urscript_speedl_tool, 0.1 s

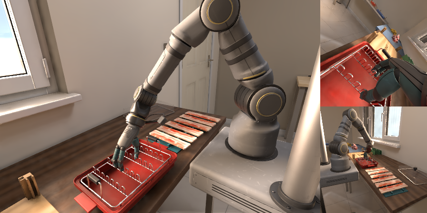R -112 348 449, -2 100 0, -61 -1 -80, 51, tips 13 7 104, 18 73 106, 4 69 105. Base. Camera 410, -1 34 94, 100 3 0

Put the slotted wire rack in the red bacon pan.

speedl(in_tool([0.001, -0.001, 0.039, 0.00, 0.00, 0.00]), a=5)
rq_move(138)
set_thumb([0.000, 0.000, 0.000])
set_index([0.000, 0.000, 0.000])
set_middle([0.000, 0.000, 0.000])
set_base([0.000, 0.000, 0.00])
